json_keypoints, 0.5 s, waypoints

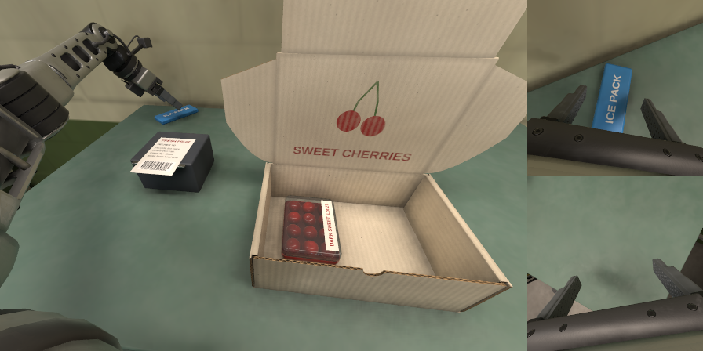R 420 -514 111, 26 36 -89, 81 -59 0, 110. L 609 542 54, 54 -23 -81, -38 -93 1, 84. Base. Head 22 41. Camera 118 31 310, 70 28 -66, 37 -93 0
{"right": {"points": [388.7, -557.8, 217.8, 367.7, -476.1, 110.5, 473.0, -552.3, 110.6]}, "left": {"points": [544.0, 569.1, 150.6, 589.4, 493.8, 53.8, 628.8, 590.0, 53.3]}, "base": [0.0, 0.0, 0.000], "head": [0.381, 0.719]}

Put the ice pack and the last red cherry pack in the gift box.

{"right": {"points": [388.6, -557.8, 217.9, 367.5, -476.1, 110.7, 472.9, -552.3, 110.7]}, "left": {"points": [552.9, 563.8, 117.6, 598.6, 488.9, 20.7, 637.6, 585.3, 20.3]}, "base": [0.0, 0.0, -0.001]}
